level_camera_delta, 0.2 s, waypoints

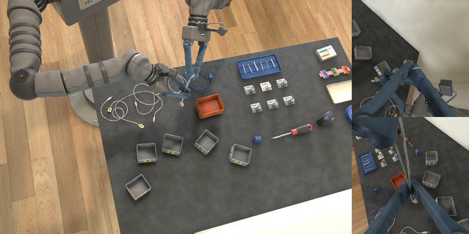R 153 1134 517, 76 64 -8, -11 0 -99, 0. L 159 1005 521, -3 57 -82, -73 -57 -37, 0. Camera 2226, 10 93 35, 99 -10 0

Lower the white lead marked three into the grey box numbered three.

R500500500499500498499 L509506499498502496500
